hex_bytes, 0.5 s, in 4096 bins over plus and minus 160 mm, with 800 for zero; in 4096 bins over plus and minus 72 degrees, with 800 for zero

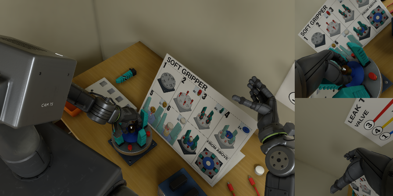R 253 555 473, -71 -17 68, 67 15 73, 81, tips 13 -10 103, 18 89 104, 3 90 105, -11 90 102, -24 88 86. L -56 884 565, 0 100 0, -79 0 -61, 33, tips 13 -17 104, 20 -62 105, 5 -62 105, -8 -34 56, -18 -32 50. Base. Camera 998, 0 78 62, 100 0 0

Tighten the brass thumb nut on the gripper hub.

8007FE8048008008000008008008008008008008008008008008008008008008007F98088058057FA846CA180179B800800870800800841801800800800800800800800800800
